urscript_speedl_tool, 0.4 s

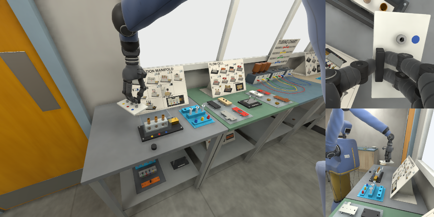R -145 295 527, -3 100 -5, -67 -6 -74, 6, tips 0 -15 175, 15 13 178, -15 14 178. Base. Head -1 34. Camera 1376, 0 57 82, 100 0 0

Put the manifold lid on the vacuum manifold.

speedl(in_tool([0.083, -0.037, -0.009, -0.01, 0.03, -0.93]), a=5)
rq_move(255)
set_thumb([0.000, 0.000, 0.000])
set_index([0.000, 0.000, 0.000])
set_middle([0.000, 0.000, 0.000])
set_base([0.000, 0.000, 0.000])
set_head([0.00, 0.00])
